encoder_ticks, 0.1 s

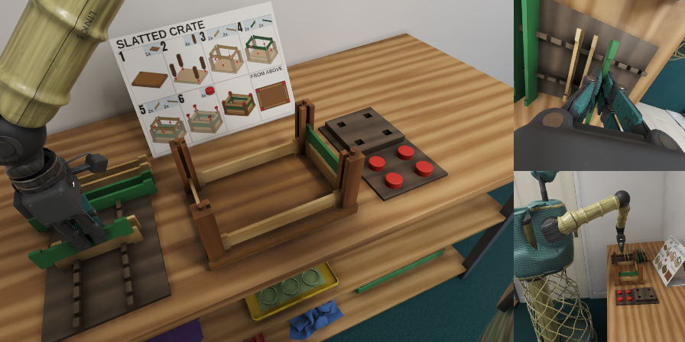R joints 107 -7 49 88 114 50 2, 668 236 908, 1 0 -100, -98 21 -1, 6. Torso joints 754. Base. Camera 213 162 1361, 60 -37 -71, -60 -79 -9
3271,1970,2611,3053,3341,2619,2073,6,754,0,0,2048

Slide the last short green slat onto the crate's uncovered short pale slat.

3282,1992,2643,3065,3341,2651,1968,0,754,0,0,2048
